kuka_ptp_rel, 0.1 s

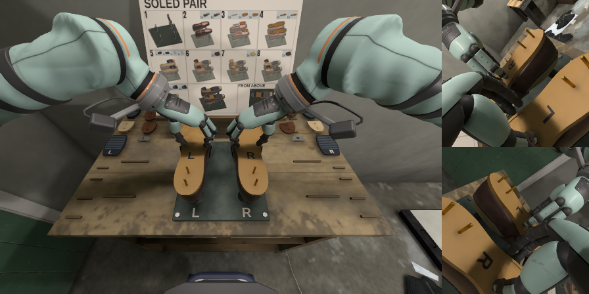R joints 98 66 -51 120 128 -79 9, 457 -60 171, 14 0 -99, 1 100 1, 36, tips 13 15 104, 18 63 105, 4 64 105. L joints 99 66 -54 117 132 -77 6, 459 59 169, 7 -2 -100, 0 100 -2, 36, tips 12 -15 104, 18 -63 105, 3 -64 105. Torso joints 120. Base. Head 0 33. Camera 239 0 416, 64 0 -77, 0 -100 0

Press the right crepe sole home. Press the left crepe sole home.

R: PTP_REL {A1 -0.05, A2 -0.20, A3 -0.05, A4 -0.55, A5 0.71, A6 -0.28, A7 -0.46}
R: GRIP(36.3)
